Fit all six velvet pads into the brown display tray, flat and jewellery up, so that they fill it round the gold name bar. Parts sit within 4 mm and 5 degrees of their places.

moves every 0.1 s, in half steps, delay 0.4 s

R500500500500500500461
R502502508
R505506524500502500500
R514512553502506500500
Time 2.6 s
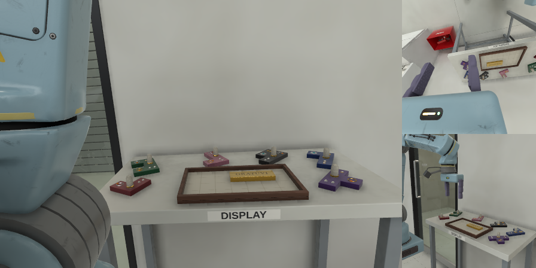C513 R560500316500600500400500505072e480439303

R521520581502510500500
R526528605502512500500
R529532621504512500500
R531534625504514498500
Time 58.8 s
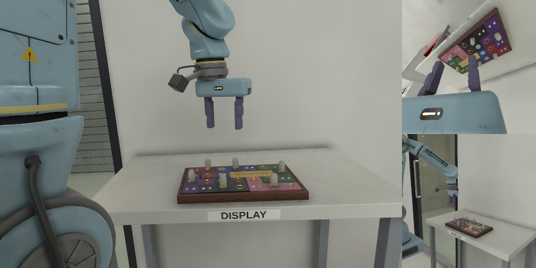C513 R506528372500600501413500549050e467438312

hold
hold
hold
hold
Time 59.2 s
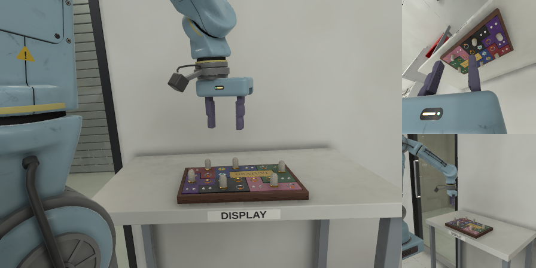C513 R506528371500600500413500550050e466438311

hold
hold
hold
hold
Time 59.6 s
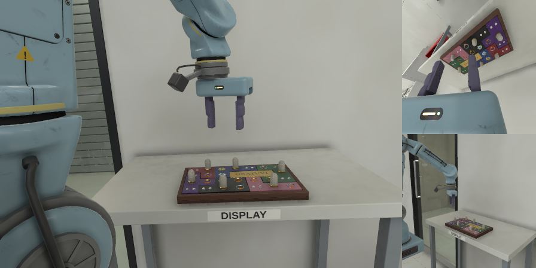C513 R506528371500600500413500550050e466438311

hold
hold
hold
hold
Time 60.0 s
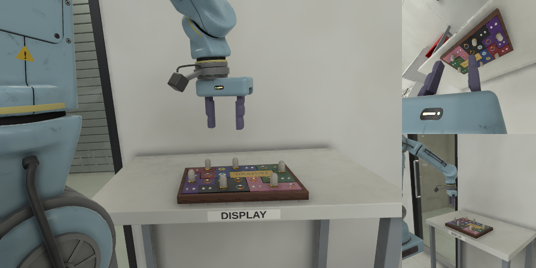C513 R506528371500600500413500550050e466438311

done
